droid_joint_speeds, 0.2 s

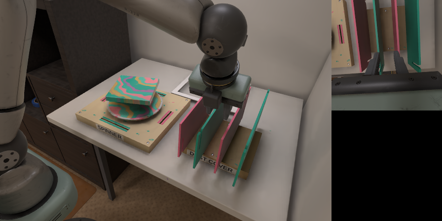R joints 9 22 -64 100 44 68 -87, 356 -401 198, 37 0 -93, 0 -100 0, 30. Torso joints 352. Base. Camera -55 -499 507, 69 40 -61, 51 -86 0

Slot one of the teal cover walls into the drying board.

[-0.19, 0.21, 0.12, -0.27, 0.01, -0.03, 0.46, 0.73, 0.000, 0.000, 0.000, 0.00]
